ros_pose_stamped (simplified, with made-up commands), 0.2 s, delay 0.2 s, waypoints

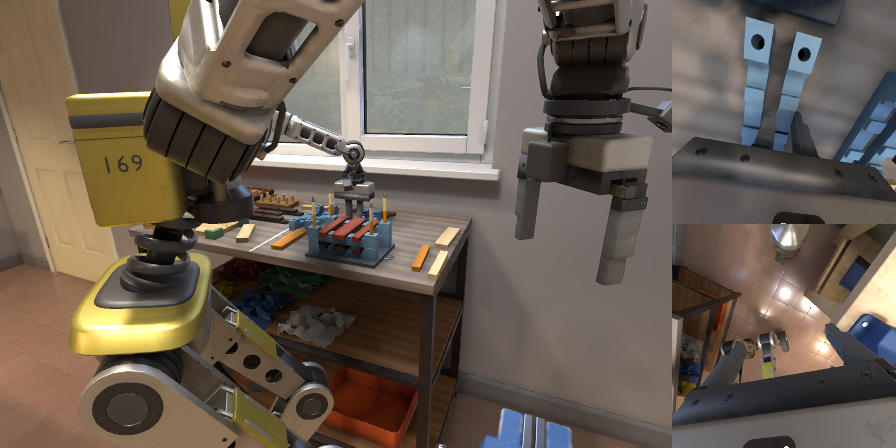R 398 -284 231, 0 0 -100, 0 -100 0, 110. L 367 477 17, 0 0 -100, -77 64 0, 21. Base. Camera 86 -614 402, 19 93 -33, 98 -21 -4
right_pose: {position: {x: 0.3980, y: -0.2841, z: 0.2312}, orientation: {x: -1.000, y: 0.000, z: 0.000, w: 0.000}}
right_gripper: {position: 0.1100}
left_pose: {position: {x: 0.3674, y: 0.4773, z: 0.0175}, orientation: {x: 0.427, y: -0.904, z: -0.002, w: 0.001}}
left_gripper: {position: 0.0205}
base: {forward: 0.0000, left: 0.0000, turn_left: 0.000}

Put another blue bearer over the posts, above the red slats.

right_pose: {position: {x: 0.3980, y: -0.2842, z: 0.2307}, orientation: {x: -1.000, y: 0.000, z: 0.000, w: 0.000}}
left_pose: {position: {x: 0.3671, y: 0.4755, z: 0.0531}, orientation: {x: 0.430, y: -0.903, z: 0.001, w: 0.006}}
left_gripper: {position: 0.0000}
base: {forward: -0.0003, left: -0.0001, turn_left: 0.000}
